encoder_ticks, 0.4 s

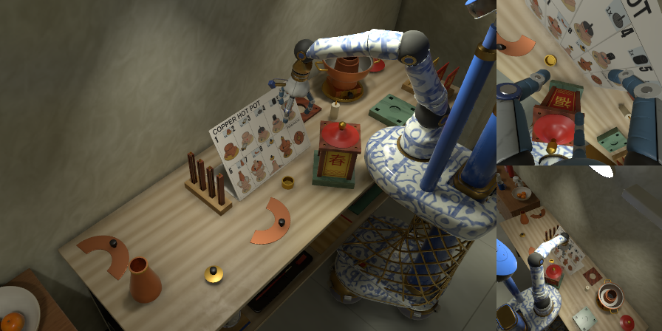R joints -75 27 -52 97 26 61 86, 448 282 275, 8 7 -99, 35 -94 -4, 98, tips 0 -57 146, 49 28 147, -49 29 146. Torso joints 568. Base. Camera -322 1289 1339, 48 -49 -73, -71 -70 0
1198,2353,1461,3152,2338,2746,3021,98,0,-57,146,49,28,147,-49,29,146,568,0,0,2048

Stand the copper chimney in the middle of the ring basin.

1197,2352,1460,3153,2338,2745,3022,98,0,-57,146,50,29,147,-50,29,146,568,-44,22,2046
